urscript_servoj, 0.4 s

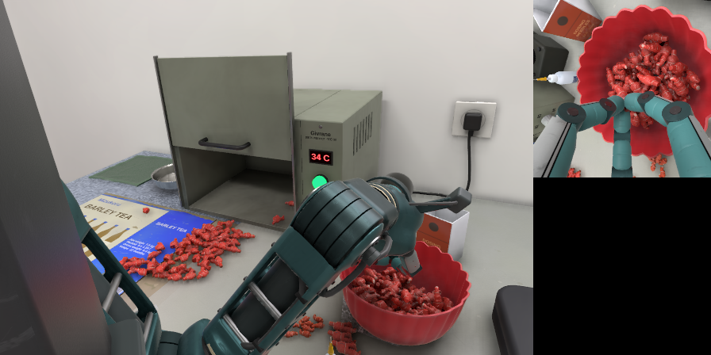R joints 106 13 127 48 -79 150, 103 -448 110, 31 -46 -83, -46 69 -56, 3, tips 0 -6 152, 10 6 152, -9 5 153. Torso joints 546. Camera -256 -140 441, 87 -30 -40, -36 -93 -7
servoj([1.8449, 0.2244, 2.2214, 0.8426, -1.3865, 2.6253])
rq_move(251)
set_thumb([0.000, -0.006, 0.152])
set_index([0.010, 0.006, 0.152])
set_middle([-0.009, 0.005, 0.153])
set_torso([0.546])

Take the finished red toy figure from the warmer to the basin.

servoj([1.8439, 0.1503, 2.1416, 0.8704, -1.2838, 2.5058])
rq_move(255)
set_thumb([0.000, -0.005, 0.151])
set_index([0.004, 0.003, 0.149])
set_middle([-0.003, 0.003, 0.150])
